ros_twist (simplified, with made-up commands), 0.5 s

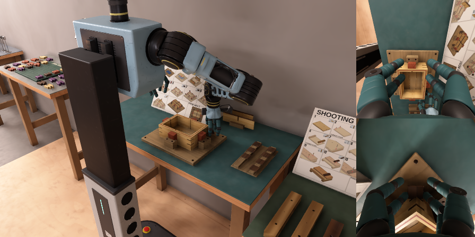R 402 -155 58, 0 0 -100, -70 -71 0, 44, tips 19 -30 131, 19 30 131, -19 23 134, -19 -23 133. L 333 131 214, 0 0 -100, 100 0 0, 44, tips 19 30 131, 19 -30 131, -19 -30 131, -19 30 131. Base. Camera -572 -808 781, 65 58 -49, 65 -76 -4

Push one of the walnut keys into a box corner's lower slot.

right_twist: {linear: {x: -0.011, y: 0.012, z: -0.002}, angular: {x: 0.00, y: 0.00, z: 0.00}}
right_gripper: {position: 0.044}
right_thumb: {thumb_x: 0.000, thumb_y: 0.000, thumb_z: 0.000}
right_index: {index_x: 0.000, index_y: 0.000, index_z: 0.000}
right_middle: {middle_x: 0.000, middle_y: 0.000, middle_z: 0.000}
right_ring: {ring_x: 0.000, ring_y: 0.000, ring_z: 0.000}
left_twist: {linear: {x: 0.000, y: 0.000, z: 0.000}, angular: {x: 0.00, y: 0.00, z: 0.00}}
left_gripper: {position: 0.044}
left_thumb: {thumb_x: 0.000, thumb_y: 0.000, thumb_z: 0.000}
left_index: {index_x: 0.000, index_y: 0.000, index_z: 0.000}
left_middle: {middle_x: 0.000, middle_y: 0.000, middle_z: 0.000}
left_ring: {ring_x: 0.000, ring_y: 0.000, ring_z: 0.000}
cmd_vel: {linear: {x: 0.000, y: 0.000}, angular: {z: 0.000}}
